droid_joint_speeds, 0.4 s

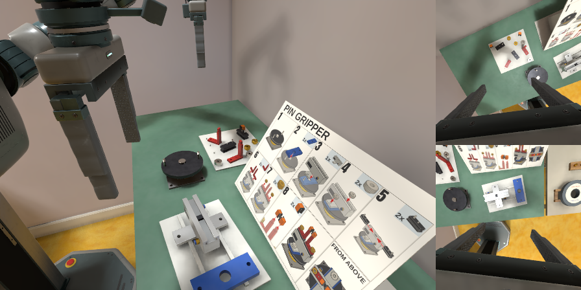R joints 117 42 -91 116 -65 96 -104, 490 -181 311, 0 0 -100, 0 -100 0, 128. L joints 125 45 -109 88 114 -98 41, 618 331 339, 0 0 -100, 0 -100 0, 128. Torso joints 673. Base. Camera 625 -479 519, 4 84 -55, 100 -7 -3

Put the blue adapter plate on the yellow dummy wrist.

[0.00, 0.01, 0.00, 0.01, 0.00, 0.00, 0.00, 0.00, 0.00, 0.00, 0.00, 0.01, 0.00, 0.00, 0.01, 0.00, 0.000, 0.012, 0.125, -0.223]
